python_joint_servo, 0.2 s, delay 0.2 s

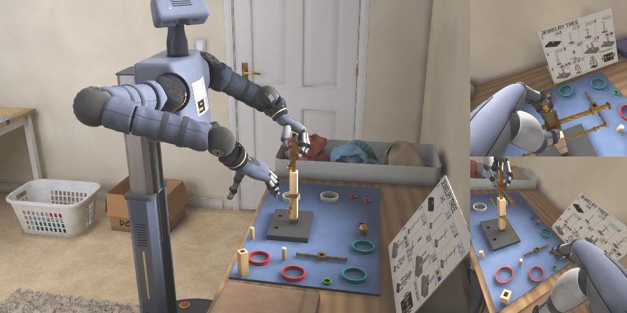R joints 39 105 -54 116 131 -46 -34, 371 -376 313, -17 24 -95, 82 57 0, 96, tips 15 -12 123, 21 106 124, 4 106 125, -13 107 122, -28 104 102. L joints 51 30 -65 131 30 -90 92, 435 -1 287, 0 -41 -91, -100 -5 2, 22, tips 14 -28 124, 24 -64 126, 6 -65 125, -10 -43 56, -22 -42 51. Torso joints 819. Base. Camera 655 -1616 892, -24 91 -35, 97 24 -4
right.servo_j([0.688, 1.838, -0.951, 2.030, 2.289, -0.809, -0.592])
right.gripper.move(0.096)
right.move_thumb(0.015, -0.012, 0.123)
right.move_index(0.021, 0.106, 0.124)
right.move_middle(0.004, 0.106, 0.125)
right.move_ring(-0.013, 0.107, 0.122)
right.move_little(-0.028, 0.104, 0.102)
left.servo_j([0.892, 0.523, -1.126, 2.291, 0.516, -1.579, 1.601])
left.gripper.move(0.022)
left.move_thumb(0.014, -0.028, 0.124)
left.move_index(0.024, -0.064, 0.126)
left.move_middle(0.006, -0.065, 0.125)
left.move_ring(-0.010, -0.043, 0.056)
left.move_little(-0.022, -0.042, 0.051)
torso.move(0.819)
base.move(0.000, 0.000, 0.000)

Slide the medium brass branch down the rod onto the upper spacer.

right.servo_j([0.688, 1.838, -0.953, 2.030, 2.288, -0.807, -0.593])
left.servo_j([0.819, 0.554, -1.190, 2.252, 0.413, -1.474, 1.604])
left.gripper.move(0.007)
left.move_thumb(0.017, -0.040, 0.121)
left.move_index(0.023, -0.056, 0.124)
left.move_middle(0.006, -0.060, 0.123)
left.move_little(-0.021, -0.041, 0.052)
torso.move(0.820)
